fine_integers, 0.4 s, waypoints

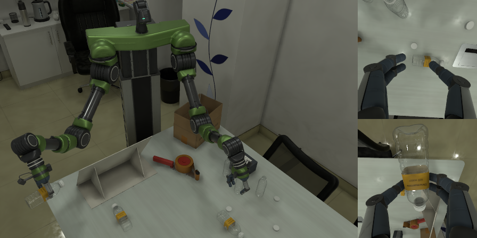R 608 -570 1070, 0 0 -100, -90 -43 0, 40, tips 0 -30 145, 12 28 146, -12 28 146. L 752 274 945, 0 0 -100, 94 34 0, 48, tips 0 33 145, 12 -32 147, -12 -32 146. Base. Camera 1562 -330 2131, -74 27 -62, 32 95 2
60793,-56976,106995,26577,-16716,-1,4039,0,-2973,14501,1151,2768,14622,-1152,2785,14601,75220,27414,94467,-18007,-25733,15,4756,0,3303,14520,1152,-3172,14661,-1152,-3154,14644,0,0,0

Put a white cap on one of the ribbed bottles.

60827,-56950,106983,26575,-16714,-15,2612,0,-2185,14357,1152,2040,14456,-1152,2061,14439,74866,26989,84375,-17950,-25783,-6,4707,0,3309,14515,1151,-3149,14720,-1151,-3154,14703,-4,-15,-5
